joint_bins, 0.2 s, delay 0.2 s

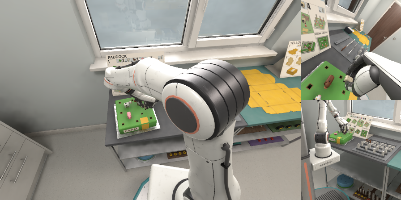R joints -47 18 106 -62 89 102, 489 262 140, 2 1 -100, 41 -91 0, 19, tips 21 45 176, 34 84 178, 9 86 178, -14 61 80, -31 59 72. Torso joints 501. Base. Camera 18 169 744, 64 9 -76, 14 -99 0

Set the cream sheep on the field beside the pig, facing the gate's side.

126 129 128 129 130 130 7 128 128 128 128 128 128 128 128 128 128 128 128 128 128 128 128 128 128 128
